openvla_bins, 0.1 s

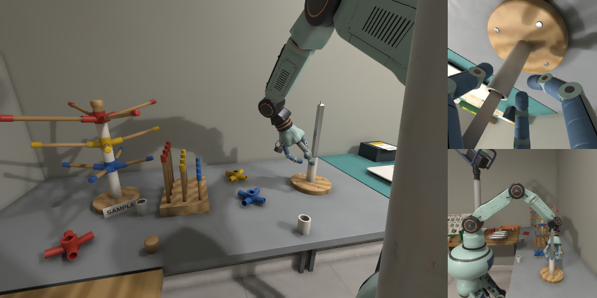R 311 38 780, 56 78 27, -17 -21 96, 37, tips 0 -49 147, 14 8 147, -14 7 146. Base. Camera 401, -2 -95 -33

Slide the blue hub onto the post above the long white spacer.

113 124 124 131 136 133 67 128 128 128 128 128 128 128 128 128 128 128 128
